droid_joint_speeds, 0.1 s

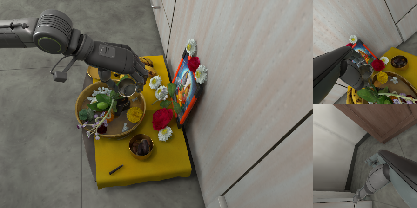R joints -26 22 133 -27 -49 153, 449 -467 335, 98 13 -12, 9 -94 -34, 114, tips 18 -13 147, 25 124 148, 5 125 149, -15 125 145, -33 123 122. L joints -5 43 111 36 -49 4, 547 479 230, 26 4 -97, -95 17 -25, 44, tips 18 -25 148, 25 -87 149, 5 -86 149, -15 -82 145, -32 -84 130. Torso joints 173. Camera 502 21 803, 17 56 -81, 98 -17 9

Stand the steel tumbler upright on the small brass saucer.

[0.00, 0.00, 0.00, 0.00, 0.00, 0.00, 0.00, 0.000, 0.000, 0.000, 0.000, 0.000, 0.000, 0.000, 0.000, 0.000, 0.000, 0.000, 0.000, 0.000, 0.000, 0.000, 0.12, 0.23, -0.33, 0.87, -0.09, -0.03, 0.74, 0.000, 0.000, 0.000, 0.000, 0.000, 0.000, 0.000, 0.000, 0.000, 0.000, 0.000, 0.000, 0.000, 0.000, 0.000, 0.000]
